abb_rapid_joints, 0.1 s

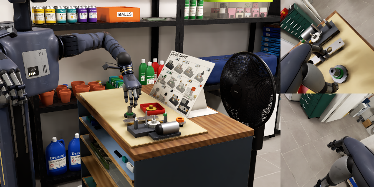R joints 3 113 14 121 96 -61 39, 454 -353 306, 0 0 -100, 100 0 0, 96, tips 15 -12 123, 21 106 124, 4 106 125, -13 107 122, -28 104 102. L joints 95 102 -110 135 74 -43 6, 369 330 84, 1 0 -100, -86 50 -1, 66, tips 15 -7 124, 24 -87 125, 6 -87 125, -10 -40 66, -21 -39 60. Torso joints 667. Base. Camera 1283 -882 590, -55 78 -29, 82 58 0
T_ROB_R: MoveAbsJ [2.8,113.3,14.1,121.1,96.2,-61.5,39.3], vmax, fine, tool0;
T_ROB_R: g_MoveTo 96.0;
T_ROB_R: Set_thumb [14.9,-12.0,123.1];
T_ROB_R: Set_index [21.1,105.6,124.2];
T_ROB_R: Set_middle [3.9,106.3,125.3];
T_ROB_R: Set_ring [-12.5,106.7,121.6];
T_ROB_R: Set_little [-28.2,104.4,102.2];
T_ROB_L: MoveAbsJ [94.9,101.7,-109.9,135.1,74.2,-42.9,6.4], vmax, fine, tool0;
T_ROB_L: g_MoveTo 65.6;
T_ROB_L: Set_thumb [15.2,-6.6,123.9];
T_ROB_L: Set_index [23.8,-87.3,125.2];
T_ROB_L: Set_middle [6.4,-87.0,125.2];
T_ROB_L: Set_ring [-9.9,-40.4,65.8];
T_ROB_L: Set_little [-21.0,-38.9,59.6];
Set_torso [666.7];
Set_base [0.0,0.0,0.0];

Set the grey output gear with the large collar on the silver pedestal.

T_ROB_R: MoveAbsJ [2.7,113.4,14.2,121.0,96.2,-61.4,39.3], vmax, fine, tool0;
T_ROB_L: MoveAbsJ [92.9,100.5,-112.0,133.9,71.2,-39.9,7.6], vmax, fine, tool0;
T_ROB_L: Set_thumb [15.3,-6.7,123.9];
T_ROB_L: Set_index [23.7,-87.6,125.0];
T_ROB_L: Set_middle [6.3,-87.5,125.1];
T_ROB_L: Set_ring [-9.9,-40.4,65.6];
T_ROB_L: Set_little [-21.1,-39.0,59.1];
Set_base [0.0,-0.1,0.0];
